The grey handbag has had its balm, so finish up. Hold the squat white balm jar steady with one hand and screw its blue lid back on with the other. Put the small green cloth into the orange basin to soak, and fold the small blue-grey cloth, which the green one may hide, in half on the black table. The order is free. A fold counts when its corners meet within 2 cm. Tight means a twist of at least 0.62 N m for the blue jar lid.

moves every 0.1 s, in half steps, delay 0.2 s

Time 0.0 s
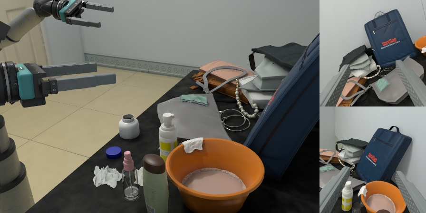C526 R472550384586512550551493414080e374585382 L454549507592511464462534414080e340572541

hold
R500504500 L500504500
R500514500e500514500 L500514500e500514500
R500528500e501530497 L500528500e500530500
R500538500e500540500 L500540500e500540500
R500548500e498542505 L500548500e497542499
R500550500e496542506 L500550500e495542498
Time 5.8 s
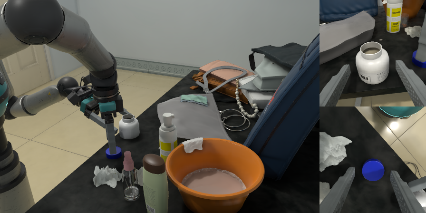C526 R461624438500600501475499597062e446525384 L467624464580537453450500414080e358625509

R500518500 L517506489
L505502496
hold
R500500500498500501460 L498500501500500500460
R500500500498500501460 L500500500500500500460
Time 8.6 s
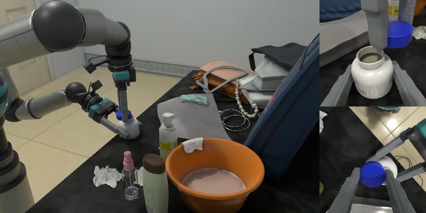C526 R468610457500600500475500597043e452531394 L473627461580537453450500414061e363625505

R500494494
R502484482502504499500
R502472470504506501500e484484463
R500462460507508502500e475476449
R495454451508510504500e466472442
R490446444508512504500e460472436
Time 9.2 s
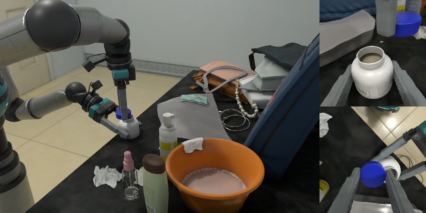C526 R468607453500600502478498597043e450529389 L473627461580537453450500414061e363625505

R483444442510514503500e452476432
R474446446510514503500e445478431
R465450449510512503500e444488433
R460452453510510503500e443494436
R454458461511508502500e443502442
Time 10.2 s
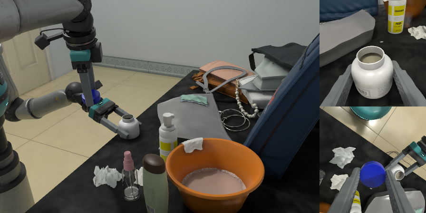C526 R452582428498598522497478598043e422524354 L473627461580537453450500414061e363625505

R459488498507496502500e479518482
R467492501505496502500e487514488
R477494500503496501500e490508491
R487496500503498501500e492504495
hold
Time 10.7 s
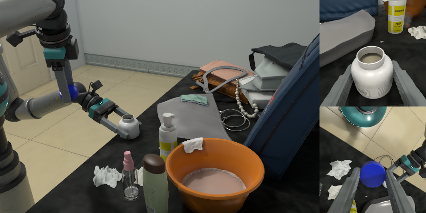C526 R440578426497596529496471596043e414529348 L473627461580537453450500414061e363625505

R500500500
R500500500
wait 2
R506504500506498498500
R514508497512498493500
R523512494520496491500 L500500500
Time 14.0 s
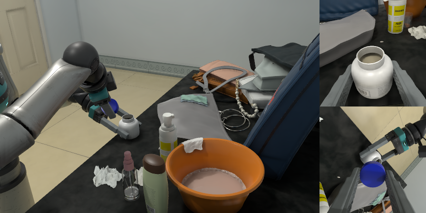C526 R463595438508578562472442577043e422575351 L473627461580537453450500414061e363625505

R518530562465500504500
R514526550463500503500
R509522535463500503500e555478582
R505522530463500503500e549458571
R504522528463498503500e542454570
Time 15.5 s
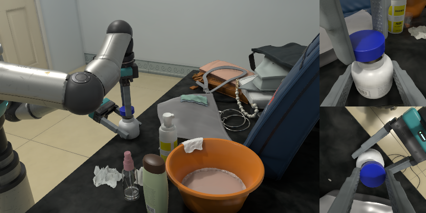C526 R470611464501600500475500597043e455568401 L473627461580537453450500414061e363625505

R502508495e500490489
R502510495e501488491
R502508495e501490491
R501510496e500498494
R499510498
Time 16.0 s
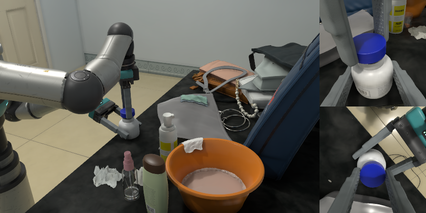C526 R471613463501600500475500597043e455566400 L473627461580537453450500414061e363625505

R500512500
R500512500
R500510500
R500510500
R500510500
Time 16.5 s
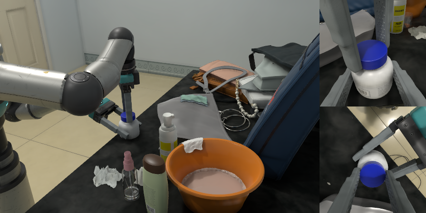C526 R471616463500600500475500597043e455567399 L473627461580537453450500414061e363625505

R500500500
hold
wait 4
R502500499500504500500
R502502499500528500500
R502502499500554500500
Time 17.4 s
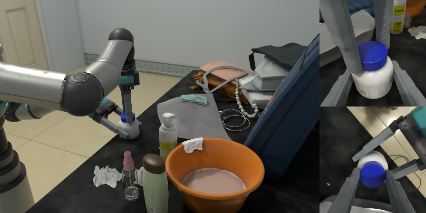C526 R471616463500600500475500597043e455567399 L473627461580537453450500414061e363625505

R500504500500574500500
R500504500499586498500
R500504500498592501500
R500504500498592501500
R500504500498592501500
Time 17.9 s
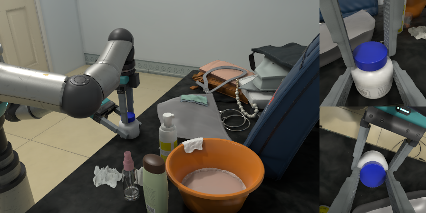C526 R471616463501600500536500593043e454568399 L473627461580537453450500414061e363625505

R500504500498592501500
R500504500498592501500
R500504500498592501500
R500504500498592501500
R500502500499592503500
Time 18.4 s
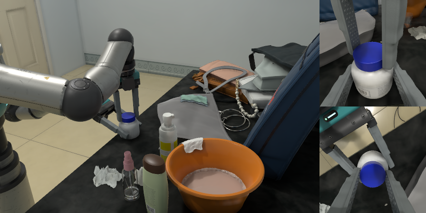C526 R471616463501600500594499533043e454570399 L473627461580537453450499414061e363625505

R500504500499592503500
R500504500499592503500
R498504501499592503500
R498504501501592502500
R498504501501592502500
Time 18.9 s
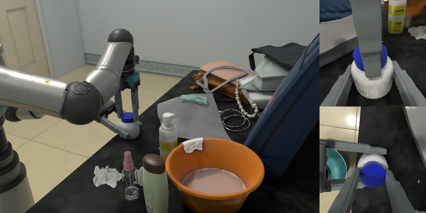C526 R471617463501600500586499448043e454573400 L473627461580538453450499414061e364625505

R498502501499592503500
R498502501499592504500
R498504501501592504500
R500504500501592502500
R501504502501590502500
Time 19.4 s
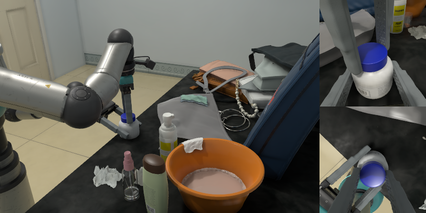C526 R471617463501600500515499401043e453576401 L473627461580538453450500414061e363625505

R501504502501588502500
R501502502503582501500
R501502502503572501500
R501504502503562501500
R501504502503550501500
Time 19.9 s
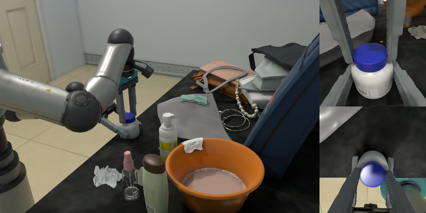C526 R471617463501600499439500421043e452579402 L473627461580538453450500414061e363625505

R501502502503542501500
R501502502503536501500
R501504502502530499500
R501504502502524499500
R501504502503518501500
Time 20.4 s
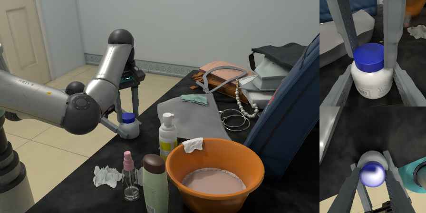C526 R471617463501600499413500451043e451581403 L473627461579537452448500414061e364625506

R501504502503512501500
hold
hold
R500500500500500500500
hold
hold
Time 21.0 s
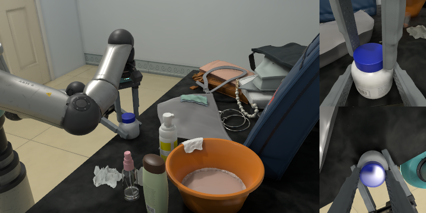C526 R471617463500600499409500458043e451581404 L473627461579537452448500415061e364625507

hold
R500500500500502500515 L501500502500496500519
hold
L500500500500498500500
hold
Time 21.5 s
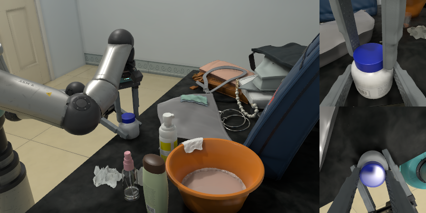C526 R471617463500600499410500457047e451581404 L473627461580537453449500414067e363625506

R501498502500502500500 L498498501
R501482502502504499500e506484498 L488492507
R508462505501500497500e515460499 L474482516
R532446524499478485500e524430513 L459460528501500502500
R561440546496456472497e525408529 L453442536504500505500
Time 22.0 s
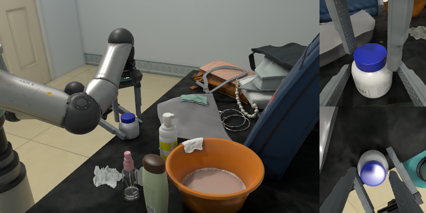C526 R471615463501600500409500459058e452580403 L472626462580537453450500414080e362625506

R585452563491438458500e519404540 L472432534510500516500
R600472570489428451500 L495430527513500525500
R608488576482426449500 L506442521513500523500
R605496579473428448500 L505458513510500516500
R601504578466432446500 L502476506
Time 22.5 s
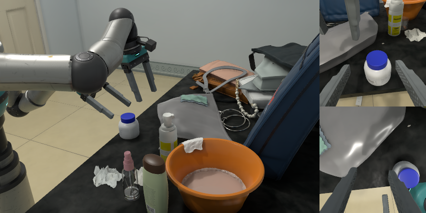C526 R489603476529596500438519424055e457559412 L464611470576549456450500413080e368623512

R594512570465438449500
R571514555471452462500
R548510538480470473500 L500500500
R524506519490484484500
R507504508
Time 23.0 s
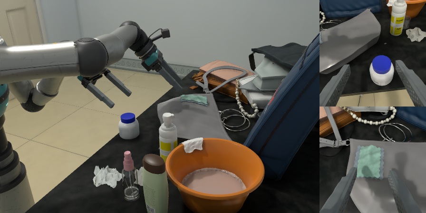C526 R514603494566575501497505400055e454557430 L465605471572556459450500413080e378621514

R500502500 L500500500
hold
R501502502500500500460
R511510507500500500460
R523518515501500497460
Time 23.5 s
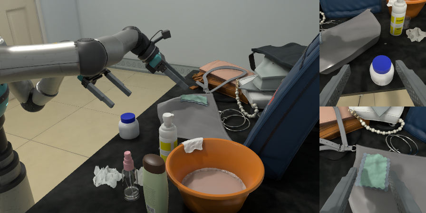C526 R517604497571570503504500400055e453558432 L464605472572555459450501413080e378621514

R533524522501500496468
R536530523
R525538516501500497500
R512544509
R504536505
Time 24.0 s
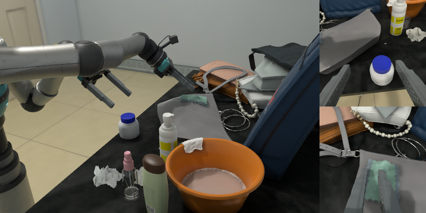C526 R525610501572569503504500400014e449561440 L465605472572555459450501413080e378621514

R501524502
R500520500
R499520498500500500513
R499512492
R502508482500500500526
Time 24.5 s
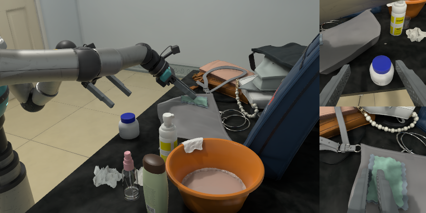C526 R526618502573568503504500400013e447566444 L464605471572555459450501413080e378621514

R501506480
R500506483499498503522
R501506485
R499506485501500502518
R499506485
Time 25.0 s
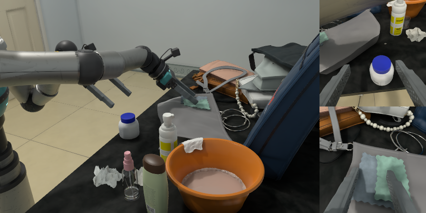C526 R526619498573568503504500400052e449566439 L464605471572555459450501413080e378621514

R499506485498500501518
R500506487
R501504491
R501492496499500503500
R499480496499500503465
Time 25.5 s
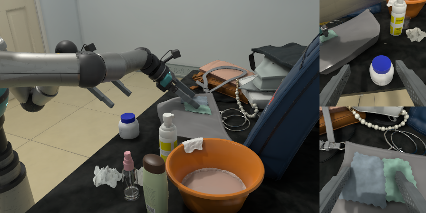C526 R526619494574568503504501400080e451566434 L464605471572555459450501413080e378621514

R496472489
R494470479
R494474470
R490482465
R490486465
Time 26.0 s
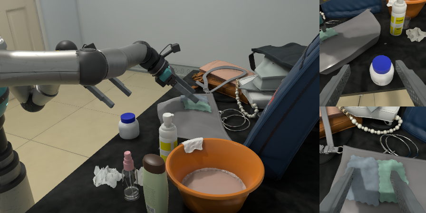C526 R525613491573568503504500400058e453563430 L464605472572555459450501413080e378621514

R492488471
R496492484
hold
hold
hold
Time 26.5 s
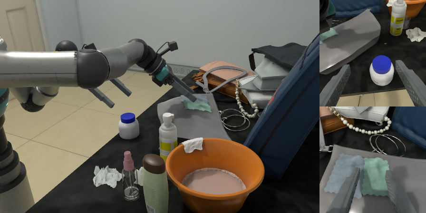C526 R523609484573568503504500400045e456561420 L465605472572555459450501413080e378621514

R514512493500500500479
R525526487
R519534489
R505534496
R498530501
R500522500
